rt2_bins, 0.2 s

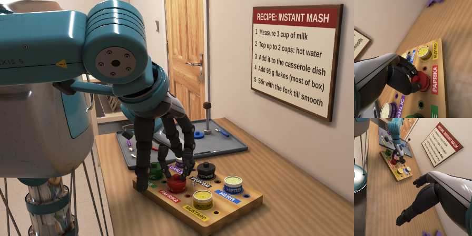R 375 -451 303, 0 0 -100, 50 87 0, 96, tips 15 -12 123, 21 106 124, 4 106 125. L 390 -46 79, 1 0 -100, -97 25 -1, 27, tips 15 -26 124, 24 -68 125, 6 -68 125. Base. Camera 394 -923 530, 1 95 -31, 100 -2 -5

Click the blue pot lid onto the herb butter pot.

0 128 128 128 128 128 128 0 128 128 128 128 128 128 128 128 128 128 129 130 128 128 128 181 128 128 128 127 128 128 128 128 128 128 128 128
